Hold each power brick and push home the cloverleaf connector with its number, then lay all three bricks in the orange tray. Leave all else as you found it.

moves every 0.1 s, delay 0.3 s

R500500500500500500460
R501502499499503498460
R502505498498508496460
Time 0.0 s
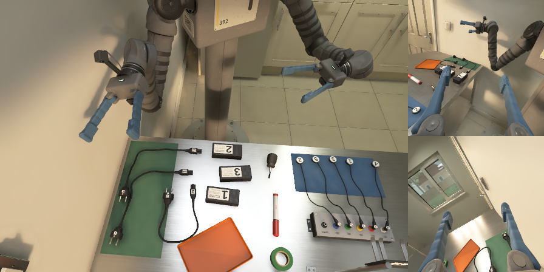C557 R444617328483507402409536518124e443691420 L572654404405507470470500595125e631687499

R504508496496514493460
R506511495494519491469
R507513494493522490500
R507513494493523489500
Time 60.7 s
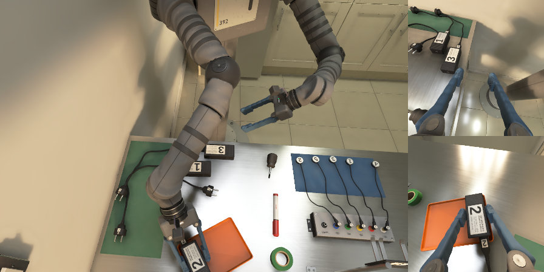C557 R493696273531571436410500456049e511621382 L534683389423564505506500600064e625667454

hold
hold
hold
hold
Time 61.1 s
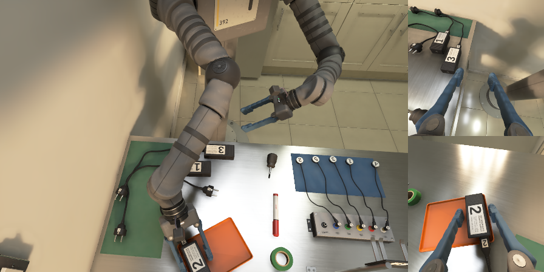C557 R493697273531571436410500456064e511622383 L534683389423564505506500600064e625667454

hold
R500492501
R500484503500499500500
R501476510500496500500
R501476520500491500500
R501480534500486500500
R502487546500481500500
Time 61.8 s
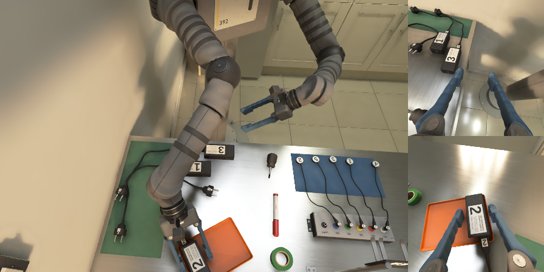C557 R493695273531570436410500456064e512621383 L534683389423564505506500600064e625667454

R502493556501477500500
R502497561501474500500
R502499564501473500500
R502499565501472500500
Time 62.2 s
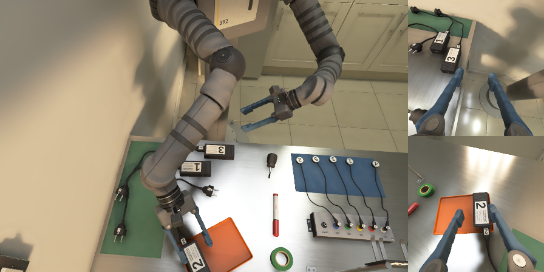C557 R493689282538570440416499446064e514614384 L534683389423564505506500600064e625667454

R501499566501472500500
R501499566501472499500
R501499566501472499500e493490497
R501499566501472499500
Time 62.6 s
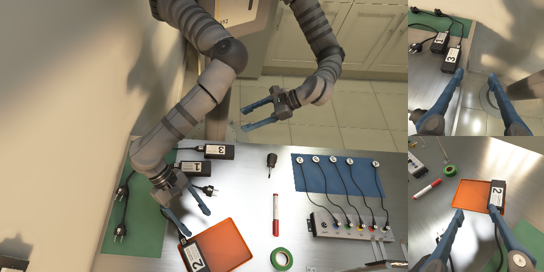C557 R493688301552571453434499425064e515608384 L534683389423564505506500600064e625667454

R501500566501472500500
R500500566501472500500
R500500562502474500500
R500499555502477499500
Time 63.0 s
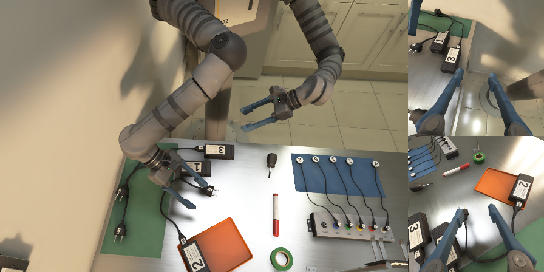C557 R494687322564571470459499409064e513604384 L534683389423564505506500600064e625667454

R500499542502482499500
R500500530501487499500
R500500517501492500500
R500501509
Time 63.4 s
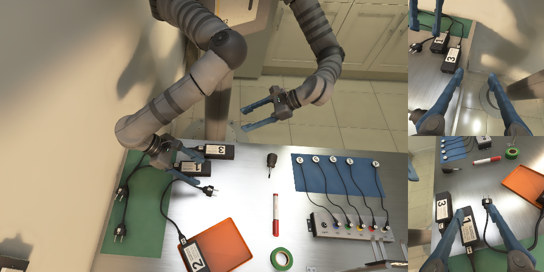C557 R494687341569571489485499401064e513602384 L534683389423564505506500600064e625667454

hold
hold
hold
R501506500
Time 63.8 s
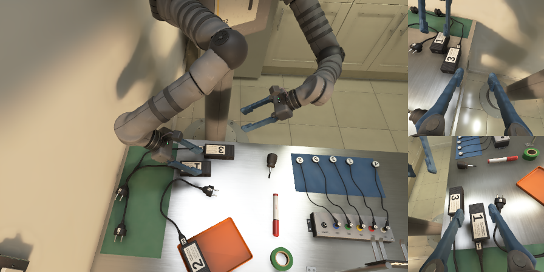C557 R494687349570571497496500400064e513602384 L534683389423564505506500600064e625667454

R502514499
R505524499
R506529498e502524499
R506526498
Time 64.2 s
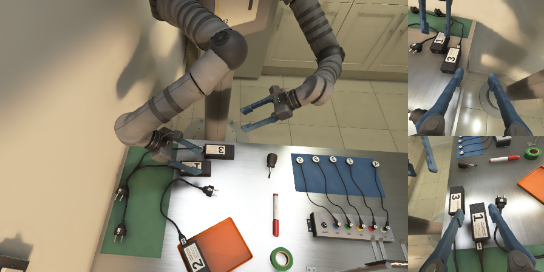C557 R494688349570571498497500400064e513603384 L534683389423564505506500600064e625667454

R504520499500500500460
R502512499499500500460
R501507500499500500460
hold
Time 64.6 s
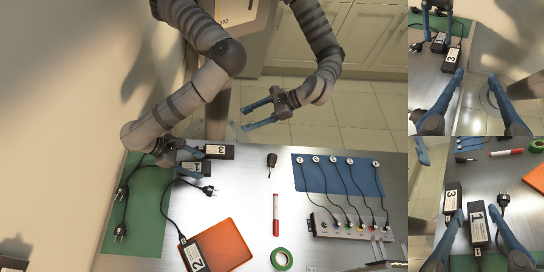C557 R495696349571571498497500400064e514609384 L534683389423564504506500600064e625667454

R500501500500500500460
R500501500500500500490
R500501500500500500490
R500501500500500500490
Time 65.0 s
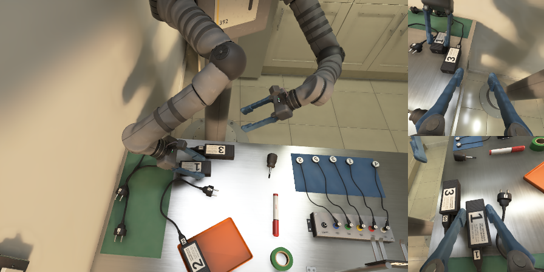C557 R496699348571571498497500400049e514611384 L534683389423564505506500600064e625667454

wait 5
R500491500
R501480498500501500500
R502470491500504500500
R504467482500508501500
R507471469501513501500
R509477457500518500500
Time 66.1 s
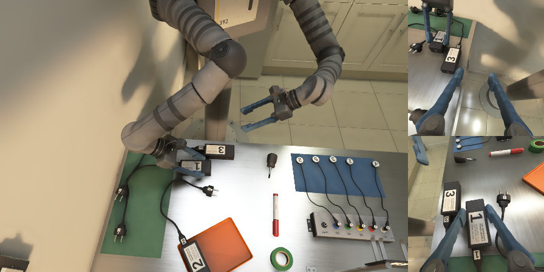C557 R496696348571571497496500400049e514610384 L534683389423564505506500600064e625667454

R512483448500522500500e508492506
R512488442500525500500
R513492439499527500500
R513494438499527500500
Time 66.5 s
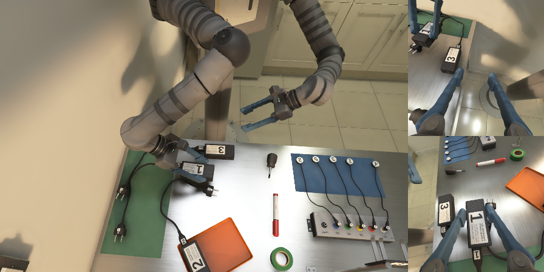C557 R498687338569571488482500402049e515602385 L534683389423564505506500600064e625667454

R512497438499528500500
R512498438499527501500
R512501438499528501500
R512502438499527501500
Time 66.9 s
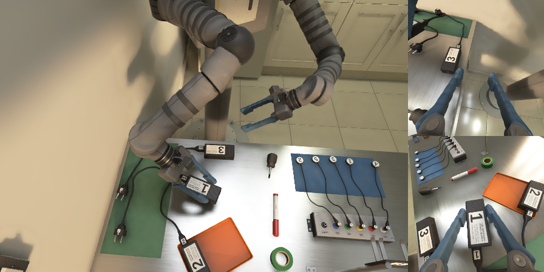C557 R502684319564571469456501410049e518602387 L534683389423564505506500600064e625667454

R512504439499528500500
R512506440499527500500
R511506444499526500500
R510506450499523501500
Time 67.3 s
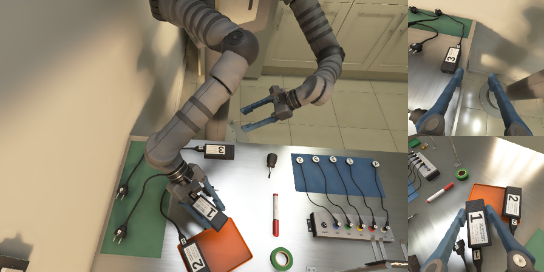C557 R506685300552571452432500427049e522606389 L534683389423564504506500600064e625667454

R507505462499518501500
R505503473499513500500
R503502485
hold
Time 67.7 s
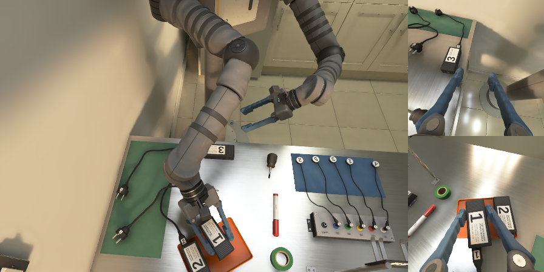C557 R509687282537571440415500447049e523612390 L534683389423564504506500600064e625667454

hold
hold
hold
R499508499500501501500
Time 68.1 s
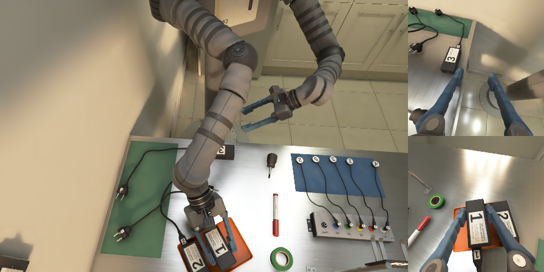C557 R511688277532570437411500454049e523616390 L534683389423564505506500600064e625667454

R499515499
R498520498
R496518498500501501500
R495515498
R494511498
